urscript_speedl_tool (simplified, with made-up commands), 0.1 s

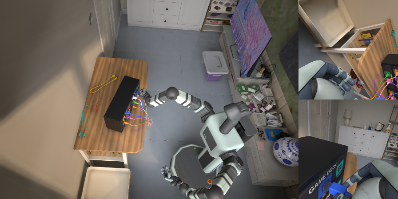R -8 1473 1036, -60 74 30, 33 -11 94, 5, tips 14 27 104, 13 52 105, 6 37 54, -8 36 48. L 193 1471 383, -33 -8 94, 49 -87 10, 24, tips 12 -21 104, 18 -58 106, 3 -57 105, -10 -58 102. Base. Camera 1658, 5 83 55, 100 -5 0

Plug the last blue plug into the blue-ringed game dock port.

right: speedl(in_tool([0.000, 0.000, 0.000, 0.00, 0.00, 0.00]), a=5)
right: rq_move(255)
right: set_thumb([0.000, 0.000, 0.000])
right: set_index([0.000, 0.000, 0.000])
right: set_middle([0.000, 0.000, 0.000])
right: set_ring([0.000, 0.000, 0.000])
left: speedl(in_tool([0.000, 0.000, 0.000, 0.00, 0.00, 0.00]), a=5)
left: rq_move(181)
left: set_thumb([0.000, 0.000, 0.000])
left: set_index([0.000, 0.000, 0.000])
left: set_middle([0.000, 0.000, 0.000])
left: set_ring([0.000, 0.000, 0.000])
set_base([0.000, 0.000, 0.00])
